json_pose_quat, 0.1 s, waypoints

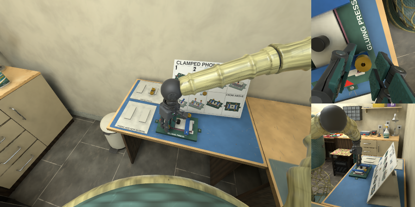R 521 -63 66, 0 0 -100, -63 78 0, 33. Base. Head 0 46. Camera 131 -1 622, 70 0 -72, 0 -100 0
{"arm": {"position": [0.521, -0.063, 0.066], "rotation": [0.000, -0.333, 0.943, 0.000], "gripper": 0.033}, "base": [0.000, 0.000, 0.000], "head": [0.000, 0.798]}

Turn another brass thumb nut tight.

{"arm": {"position": [0.521, -0.062, 0.066], "rotation": [-0.004, -0.503, 0.864, 0.002]}, "base": [0.000, 0.000, 0.001], "head": [0.009, 0.798]}
